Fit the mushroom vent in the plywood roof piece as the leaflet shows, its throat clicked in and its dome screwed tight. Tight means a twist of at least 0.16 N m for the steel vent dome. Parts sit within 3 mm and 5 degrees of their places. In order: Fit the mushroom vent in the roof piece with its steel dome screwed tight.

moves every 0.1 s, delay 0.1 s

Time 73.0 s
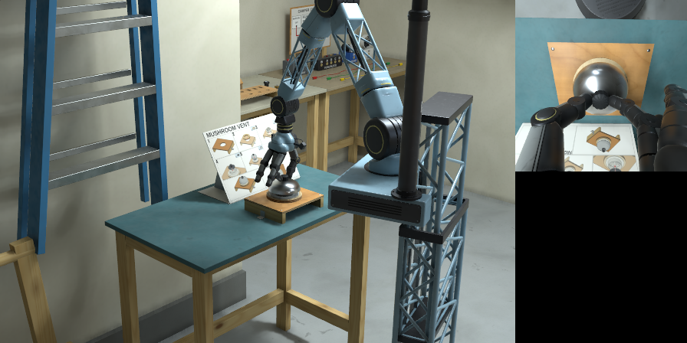C519 R522743925500600500422500437025t500474675i530610669m500522677r470609669e563574884

R500502500500553499500i500492505r500492505
R500502500500553500500i500493504r500492505
R500501500500553500500e476501484
R501501501500553499500
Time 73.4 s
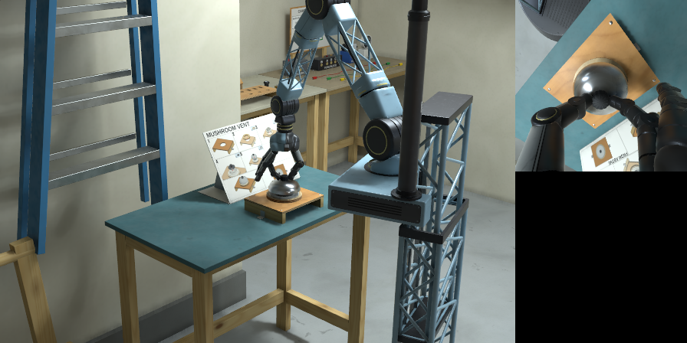C519 R523743926500600500401500510025t500474675i530601674m500522677r470600675e555574879

R500502501500552499500
R501502500501552499500i500498501r500500499
R501501500501553500500
R501502500500553500500r500499500
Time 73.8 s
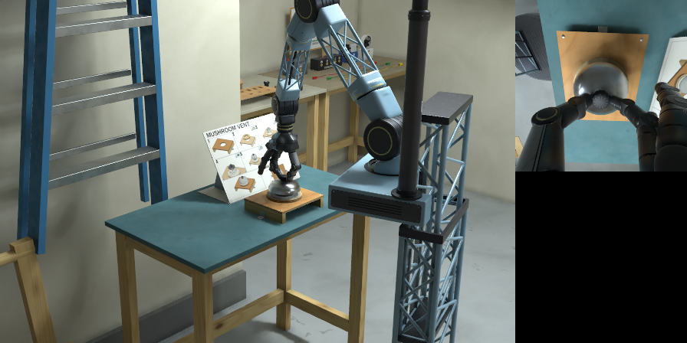C519 R523743926500600500437500577025t500474675i530599675m500522677r470597675e546575872

R501502500500552500500r500497501
R501501500500552499500
R502501500500553499500
R502502500500553499500
